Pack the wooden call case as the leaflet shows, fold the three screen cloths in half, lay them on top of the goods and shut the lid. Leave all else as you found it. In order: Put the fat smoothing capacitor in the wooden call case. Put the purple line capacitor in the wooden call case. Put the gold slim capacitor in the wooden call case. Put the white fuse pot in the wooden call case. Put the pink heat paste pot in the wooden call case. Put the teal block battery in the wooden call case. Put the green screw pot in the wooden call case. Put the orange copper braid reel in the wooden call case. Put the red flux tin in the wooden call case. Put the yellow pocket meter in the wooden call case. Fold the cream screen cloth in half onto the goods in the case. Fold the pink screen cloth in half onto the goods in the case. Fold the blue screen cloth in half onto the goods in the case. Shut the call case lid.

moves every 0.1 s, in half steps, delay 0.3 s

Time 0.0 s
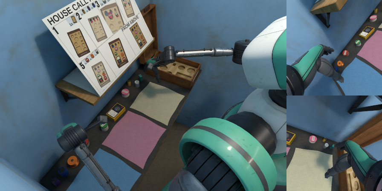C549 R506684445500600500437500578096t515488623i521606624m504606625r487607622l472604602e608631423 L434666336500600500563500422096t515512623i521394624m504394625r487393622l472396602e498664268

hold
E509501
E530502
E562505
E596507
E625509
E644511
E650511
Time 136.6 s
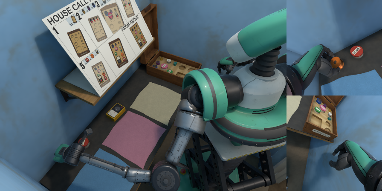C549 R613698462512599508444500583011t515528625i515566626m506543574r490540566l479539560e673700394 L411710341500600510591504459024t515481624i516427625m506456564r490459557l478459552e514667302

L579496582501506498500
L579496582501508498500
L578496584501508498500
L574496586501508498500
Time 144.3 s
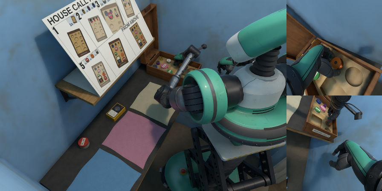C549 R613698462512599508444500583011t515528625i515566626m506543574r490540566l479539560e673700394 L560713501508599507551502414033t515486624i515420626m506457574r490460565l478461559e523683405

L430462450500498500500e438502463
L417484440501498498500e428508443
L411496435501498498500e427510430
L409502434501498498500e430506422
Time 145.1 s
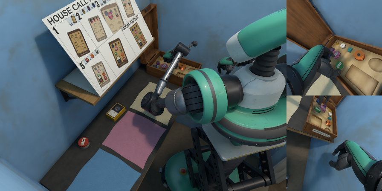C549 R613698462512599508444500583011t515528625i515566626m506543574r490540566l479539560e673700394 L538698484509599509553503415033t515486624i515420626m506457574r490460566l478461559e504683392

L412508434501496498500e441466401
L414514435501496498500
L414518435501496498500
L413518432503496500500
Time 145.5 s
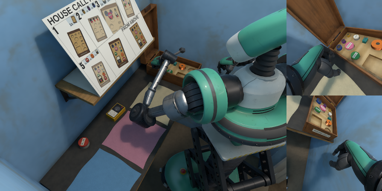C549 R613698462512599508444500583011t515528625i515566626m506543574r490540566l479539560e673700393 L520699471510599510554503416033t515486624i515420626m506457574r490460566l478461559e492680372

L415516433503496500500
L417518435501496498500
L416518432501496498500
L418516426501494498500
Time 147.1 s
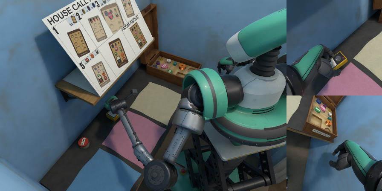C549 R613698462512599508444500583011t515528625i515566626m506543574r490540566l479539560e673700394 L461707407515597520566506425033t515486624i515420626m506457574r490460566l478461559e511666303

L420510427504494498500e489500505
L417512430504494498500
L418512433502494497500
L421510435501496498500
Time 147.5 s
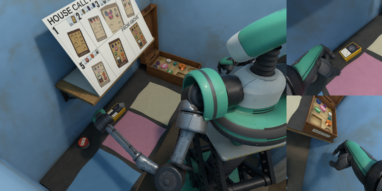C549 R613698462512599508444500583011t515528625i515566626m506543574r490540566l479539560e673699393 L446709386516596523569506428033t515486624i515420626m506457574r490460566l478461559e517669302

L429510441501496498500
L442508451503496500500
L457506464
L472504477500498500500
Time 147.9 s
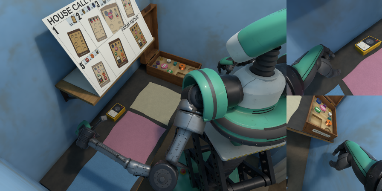C549 R613698462512599508444500583011t515528625i515566626m506543574r490540566l479539560e673700394 L429711372518595526572506431033t515486624i515420626m506457574r490460566l478461559e512669305

L484502488
L494500495
hold
hold
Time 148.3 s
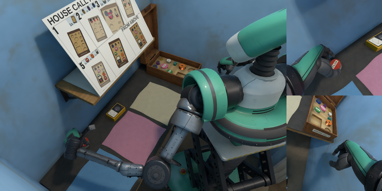C549 R613698462512599508444500583011t515528625i515566626m506543574r490540566l479539560e673700394 L419713364518594528573506432033t515486624i515420626m506457574r490460566l478461559e506669308

L500502500t500505500i500495500
L498504499
L497508500
L496510502
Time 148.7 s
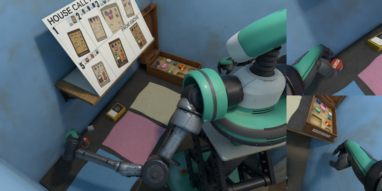C549 R613698462512599508444500583011t515528625i515566626m506543574r490540566l479539560e673700394 L418713363518594528573506432033t515486624i515420626m506457574r490460566l478461559e506669309

L496514502
L496518499
L496520499
L494518501
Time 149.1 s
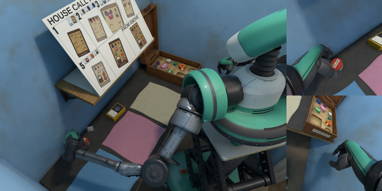C549 R613698462512599508444500583011t515528625i515566626m506543574r490540566l479539560e673700394 L417715363518594528573506432040t515491624i515416626m506457574r490460566l478461559e506669309

L494516501
L494514501
L497512500
L497506500
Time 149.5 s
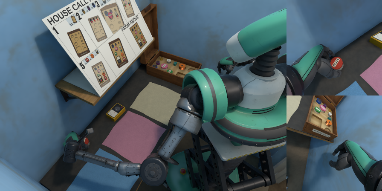C549 R613698462512599508444500583011t515528625i515566626m506543574r490540566l479539560e673700394 L416719363518594528573506432040t515491624i515416626m506457574r490460566l478461559e505670311

hold
L500500500
hold
hold
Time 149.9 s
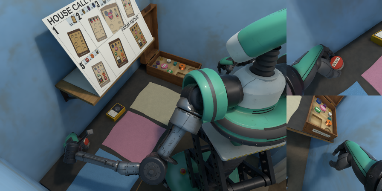C549 R613698462512599508444500583011t515528625i515566626m506543574r490540566l479539560e673700394 L415721363518594528573506432040t515491624i515416626m506457574r490460566l478461559e504671312

Lt500496500i500502500
Lt500494500i500504500
hold
Lt500496500i500504500
Lt500497500i500505500
Lt500497500i500505500
Lt501499500i501503500
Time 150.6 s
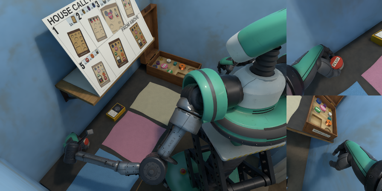C549 R613698462512599508444500583011t515528625i515566626m506543574r490540566l479539560e673700394 L416721363518594528573506432034t515486624i515419626m506457574r490460566l478461559e504671312

Lt501492499i501508499m500500498r500500499l501500499
Lt501485498i501515498m500500497r500500497l501500497
Lt501483497i502517497m500500497
Lt501481497i502518497m500500497r500500497
Li502518497m500500497r500500497l500500498
Lm500500497l500500498
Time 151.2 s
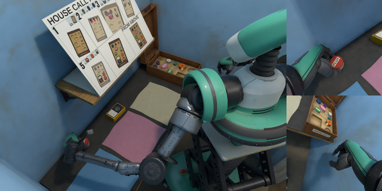C549 R613698462512599508444500583011t515528625i515566626m506543574r490540566l479539560e673700394 L416721363518594528574506432029t515484624i515423626m506457573r490460564l479461558e504671312

Lm500500497r500500497l500499498
hold
L500496500m500500497r500499497l500499498
L504482498
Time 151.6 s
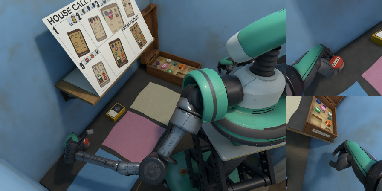C549 R613698462512599508444500583011t515528625i515566626m506543574r490540566l479539560e673700394 L416721363518594528574506432029t515484624i515423626m506457569r490460561l479460555e504671312

L511466495m500500497l500499498
L522448496m500499498r499499499e518482471
L536438504
L559450531500504500500
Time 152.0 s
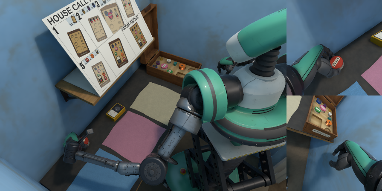C549 R613698462512599508444500583011t515528625i515566626m506543574r490540566l479539560e673700394 L416719363518594528574506433029t515484624i515423626m506457565r490459557l478459552e504671311

L579472558500506500500m500499499r500499499l500500499
L589490572500508497500
L589494575500508497500
L587496578501508498500e527500487
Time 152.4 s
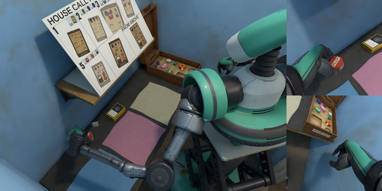C549 R613698462512599508444500583011t515528625i515566626m506543574r490540566l479539560e672700394 L425708367517595527573506431029t515484624i515423626m506456564r490458557l478458552e510668305

L585496581501510498500
L577496588501512498500
L568498594500514500500
L564498599500516500500
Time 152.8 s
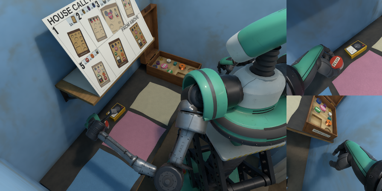C549 R613698462512599508444500583011t515528625i515566626m506543574r490540566l479539560e673700394 L444707383520594526569506428030t515484624i515423626m506455563r490458556l478458551e517669302

L562498599500516497500
L562496599500516497500
L562496599500516500500
L562496599500514500500
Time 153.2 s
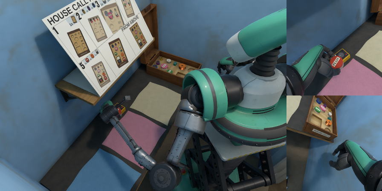C549 R613698462512599508444500583011t515528625i515566626m506543574r490540566l479539560e673700393 L458707403523594524561505421030t515484624i515423626m506455563r490458556l478458551e514670304

L563496597501514498500
L570492590501514498500
L578486584500512500500
L586480575500510500500e452492552
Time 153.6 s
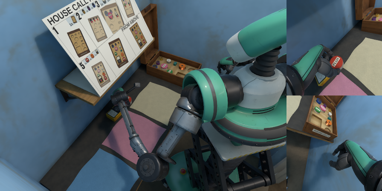C549 R613698462512599508444500583011t515528625i515566626m506543574r490540566l479539560e673700393 L470706421526594521553504415030t515484624i515423626m506455563r490458556l478458551e503671313

L594478568500510500500
L596478565501510498500
L596476565501510498500
L595476564501510498500
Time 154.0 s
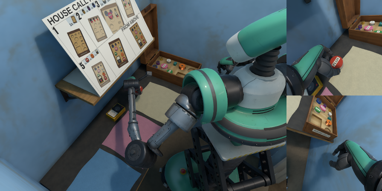C549 R613698462512599508444500583011t515528625i515566626m506543574r490540566l479539560e673700394 L488704440528594518544504410030t515484624i515423626m506455563r490458556l478458551e493670324

L595476564500510500500e477506590
L596476565501510498500e498528598
L597478563501510498500e518544602
L601486561501508498500
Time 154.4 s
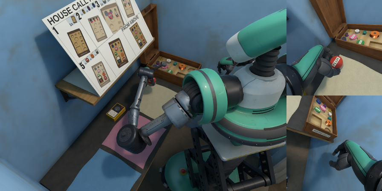C549 R613698462512599508444500583011t515528625i515566626m506543574r490540566l479539560e672700394 L508699454529594515538503407030t515484624i515423626m506455563r490458556l478458551e484668339

L603492560501506498500
L604496558501504498500
L604498558500504500500
L605498556500504500500
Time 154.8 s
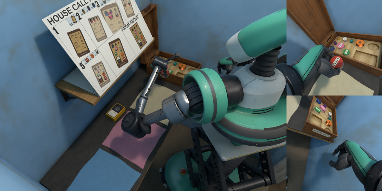C549 R613698462512599508444500583011t515528625i515566626m506543574r490540566l479539560e673700393 L528696467531594514532503405030t515484624i515423626m506455563r490458556l478458551e486676360

L603500555501504498500
L603500555
L599504554501502498500
L586526545500502500500
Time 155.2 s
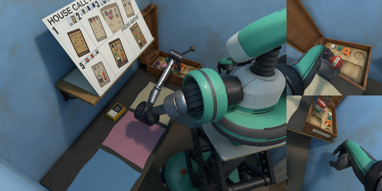C549 R613698462512599508444500583011t515528625i515566626m506543574r490540566l479539560e673700394 L550696479531594512529503404030t515484624i515423626m506455563r490458556l478458551e498684380

L567550534500502500500
L542560521
L522558511
L509544504
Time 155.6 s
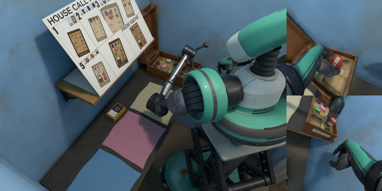C549 R613698462512599508444500583011t515528625i515566626m506543574r490540566l479539560e673700394 L569699489531594511527503404030t515484624i515423626m506455563r490458556l478458551e513686394

L503528502
L502512501
hold
hold
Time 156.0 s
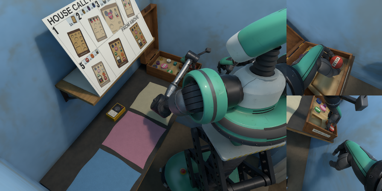C549 R613698462512599508444500583011t515528625i515566626m506543574r490540566l479539560e673700394 L574709492532594511527503404030t515484624i515423626m506455563r490458556l478458551e518689395

hold
L501500498
L502502497
L502504497
L501504498
L500504500
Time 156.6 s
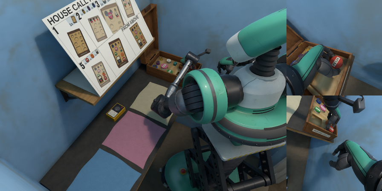C549 R613698462512599508444500583011t515528625i515566626m506543574r490540566l479539560e673700394 L574711492532594512527503404030t515484624i515423626m506455563r490458556l478458551e518689394

L500506500
L500508500
L500508500
L500508500
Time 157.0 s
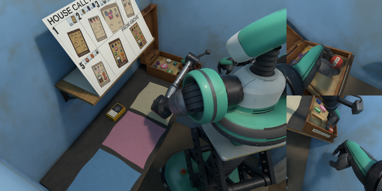C549 R613698462512599508444500583011t515528625i515566626m506543574r490540566l479539560e673700394 L575712491532594512527503404030t515484624i515423626m506455563r490458556l478458551e518689394

L500508500
hold
L500502500
hold
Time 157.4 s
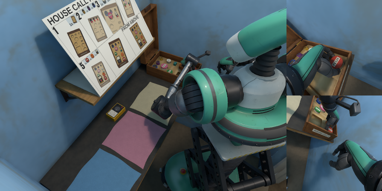C549 R613698462512599508444500583011t515528625i515566626m506543574r490540566l479539560e673700394 L575714491532594512527503404030t515484624i515423626m506455563r490458556l478458551e519690393

hold
Lt501486498i501514498
Lt500495500i500505500
Lt500501500i500499500
Lt500501500i500499500
Lt500502500i500498500
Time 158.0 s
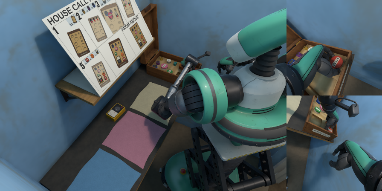C549 R613698462512599508444500583011t515528625i515566626m506543574r490540566l479539560e673700394 L575715491532594512527503404030t515484624i515423626m506455563r490458556l478458551e519690393

Lt500502500i500498500
Lt500504500i500496500
Lt500502500i500497500m500501502r500501502l500501501
Li500499500m500501506r500501504l500501504
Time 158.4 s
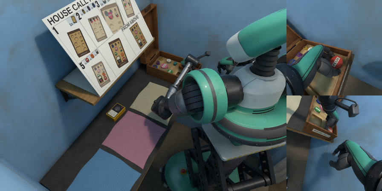C549 R613698462512599508444500583011t515528625i515566626m506543574r490540566l479539560e673700394 L575715491532594512527503404034t514486625i515421626m506455563r490458556l478458551e519690393

Lm500502507l500501503
Lt501500500m500501507r500501506l501501505
Lm500500505r500501505l501500503
Lm500500504r500501505l500500503
Lr500500502l500500502
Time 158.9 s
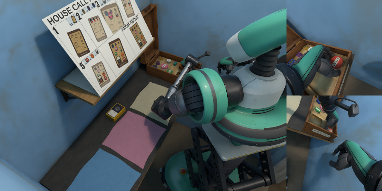C549 R613698462512599508444500583011t515528625i515566626m506543574r490540566l479539560e673700394 L575715491532594512527503404036t514489625i515418626m506457569r490459560l478460554e519690393

Lm500500501r500500502
L498496499
L498484499l501500501
L497468498e490490510
L495448496
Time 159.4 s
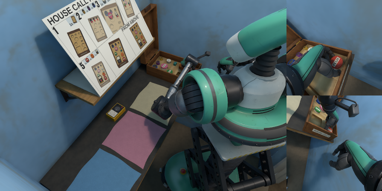C549 R613698462512599508444500583011t515528625i515566626m506543574r490540566l479539560e673700394 L575715491532594512527503404036t515489625i515418626m506457574r490460565l478460558e519690393

L487434493l500501501
L461438482499496502500
L432452468498492503500
L410474457496490505500
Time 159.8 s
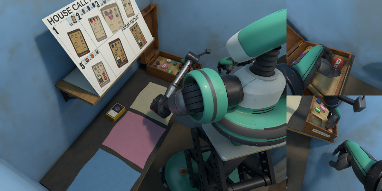C549 R613698462512599508444500583011t515528625i515566626m506543574r490540566l479539560e673700394 L574710491532594512527503404036t515489625i515418626m506457574r490460566l479460559e517688395

L402488454494490505500
L401498453494488505500e438488445
L401500453495488504500
L399500452495488504500
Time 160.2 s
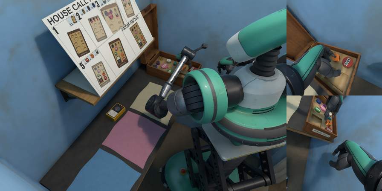C549 R613698462512599508444500583011t515528625i515566626m506543574r490540566l479539560e673700394 L562698485529595513532503405036t515489625i515418626m506457574r490460566l478461560e510687391

L399498452494488505500
L401500453495488506500
L402502451495488506500
L406508446493486507500
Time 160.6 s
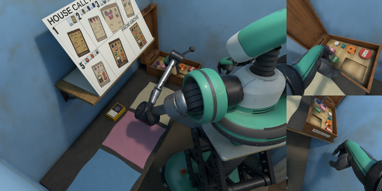C549 R613698462512599508444500583011t515528625i515566626m506543574r490540566l479539560e673700394 L544698477526596512539501408036t515489625i515418626m506457574r490460566l478461560e498684378

L408510443493484507500e457456429
L409512441493482507500e461450427
L409514441493482507500e467446427
L409514441493482507500
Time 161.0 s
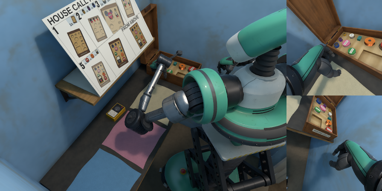C549 R613698462512599508444500583011t515528625i515566626m506543574r490540566l479539560e673700394 L520699465521597510548499412036t515489625i515418626m506457574r490460566l478461560e488678364

L409514441491482509500
L409514441491482509500
L410514440493482507500
L411516435494484508500
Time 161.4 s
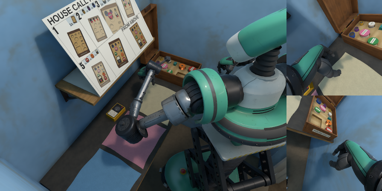C549 R613698462512599508444500583011t515528625i515566626m506543574r490540566l479539560e673699393 L504701454516598508558497418036t515489625i515418626m506457574r490460566l478461560e481667348

L414518431494484508500
L418520426493484507500
L420520423494484505500
L424518425494486505500
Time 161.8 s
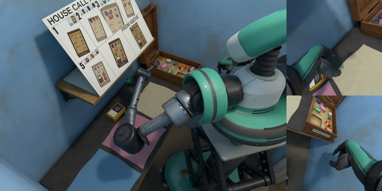C549 R613698462512599508444500583011t515528625i515566626m506543574r490540566l479539560e673699393 L485704441510599505568496426036t515489625i515418626m506457574r490460566l478461560e482663334

L430518430494488505500
L442516441494490505500
L454512452496490505500e519498474
L467508467
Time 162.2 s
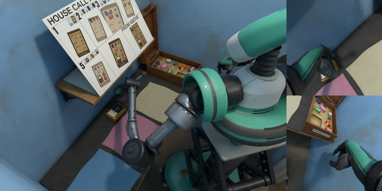C549 R613698462512599508444500583011t515528625i515566626m506543574r490540566l479539560e673699393 L466708424505600501576497435036t515489625i515418626m506457574r490460566l478461560e491667322

L478504479499496502500
L490502490
hold
hold
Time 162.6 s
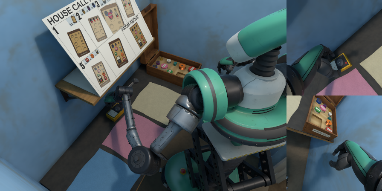C549 R613698462512599508444500583011t515528625i515566626m506543574r490540566l479539560e673700394 L455711413503600499580497440036t515489625i515418626m506457574r490460566l478461560e496667316

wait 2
Lt500502500i501496500m500500504
Lt500509501i504489501m499495523
Lt500517500i505481500m498472544
Lt500520498i506482498m498448543
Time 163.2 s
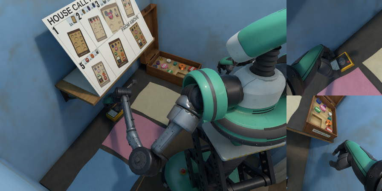C549 R613698462512599508444500583011t515528625i515566626m506543574r490540566l479539560e673700394 L454712412502600499580497441036t515489625i515418626m506457574r490460566l478461560e497667316

Li506488498m501445526
Lm503466506
L500498500t500503499m502484500
hold
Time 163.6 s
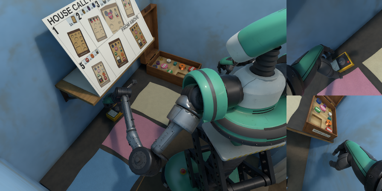C549 R613698462512599508444500583011t515528625i515566626m506543574r490540566l479539560e673700394 L454711412502600499580497441075t515505625i520399626m504431618r490460566l478461560e496667316

hold
L500504500t500490501i500509501m500508500
L500510500t500484501i500515501m500513500
L500518500t500489501i500514501m500512500
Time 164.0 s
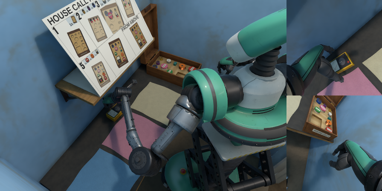C549 R613698462512599508444500583011t515528625i515566626m506543574r490540566l479539560e673700394 L454711412502600499580497441096t515512623i524394624m506395625r490460566l478461560e496667316

L499520502t500493500i500506500m500505500
L499522502i500501500
L502522501t500492500i500502500m500502500r500500499l500500499
L500522500499498502500t500499500i500501500m500503500r500500499l501500500
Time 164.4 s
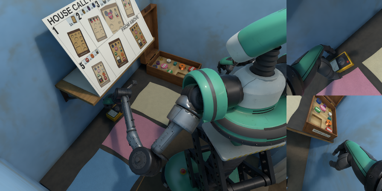C549 R613698462512599508444500583011t515528625i515566626m506543574r490540566l479539560e673700394 L454713412502600499580497441080t515500624i524406625m506404625r490460566l478461560e497667316

L500518500r500499500
L500512500r500500501
L500508500
L500504500
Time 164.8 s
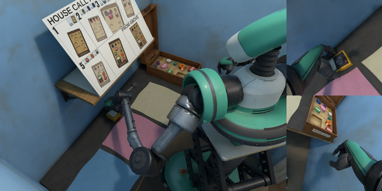C549 R613698462512599508444500583011t515528625i515566626m506543574r490540566l479539560e673700394 L454718412502600498581497441069t515493624i524411625m506409625r490460566l479461559e497668316

hold
hold
Lt500496500i500503500m500503500
Lt500494500i500505500m500505500
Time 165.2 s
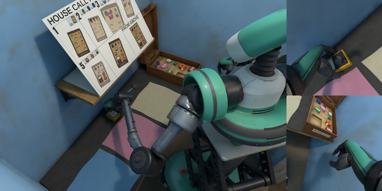C549 R613698462512599508444500583011t515528625i515566626m506543574r490540566l479539560e673700394 L454720413502600498581498441070t515496624i524411625m506410625r490460567l479461560e497669317

Lt500494500i500505500m500505500
Lt500494500i500505500m500505500
Lt500495500i500505500m500505500
Lt500497500i500502500m500501500r500500499
Lt500488499i499505500m500505499r500500497l500500498
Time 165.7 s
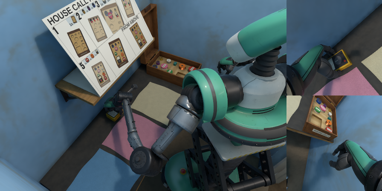C549 R613698462512599508444500583011t515528625i515566626m506543574r490540566l479539560e673700394 L454720413502600498581498441061t515491624i524415625m506414625r490460567l479461560e497669317

Lt501479498i499509500m500508499l500500497
Lt501477497i499510499m500510498r500500497
Lt502477497i499512499m500511498r500500497l501500497
Lm500512498r500500497
Lr500500497l501499498
Lr500500497l500500498
